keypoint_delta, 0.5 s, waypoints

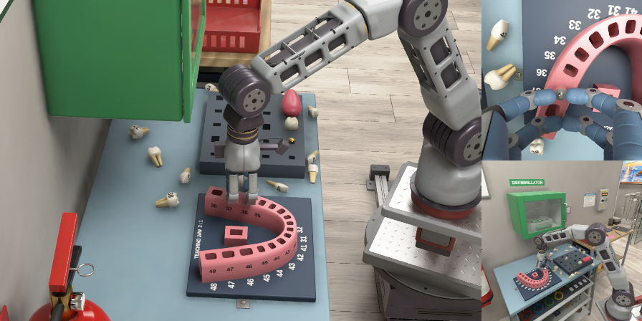R 26 1034 1250, 0 100 0, 9 0 -100, 10, tips 18 -14 130, 18 13 130, -18 7 128, -18 -7 128. Base. Camera 1100, 2 60 80, 100 -3 0

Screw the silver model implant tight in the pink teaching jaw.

R510502518521501479480501521t501504498i500491496m500498498r500502498
